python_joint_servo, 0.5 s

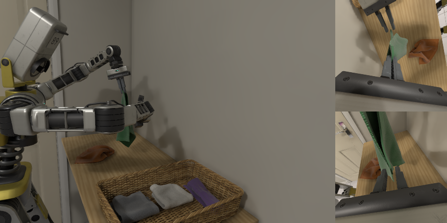R joints 95 34 -98 87 -34 44 -64, 493 23 237, -2 87 -50, 100 3 0, 22. L joints 115 34 -80 86 107 -99 117, 476 124 386, 20 -19 -96, -84 48 -27, 3. Torso joints 445. Base. Camera 180 -1028 532, 43 88 -21, 90 -43 4
right.servo_j([1.652, 0.593, -1.716, 1.517, -0.596, 0.771, -1.123])
right.gripper.move(0.022)
left.servo_j([2.008, 0.601, -1.397, 1.503, 1.863, -1.725, 2.038])
left.gripper.move(0.003)
torso.move(0.445)
base.move(0.000, 0.000, 0.000)

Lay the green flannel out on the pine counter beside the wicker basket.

right.servo_j([1.636, 0.554, -1.722, 1.508, -0.609, 0.735, -1.114])
left.servo_j([2.008, 0.601, -1.397, 1.502, 1.864, -1.725, 2.039])
left.gripper.move(0.000)
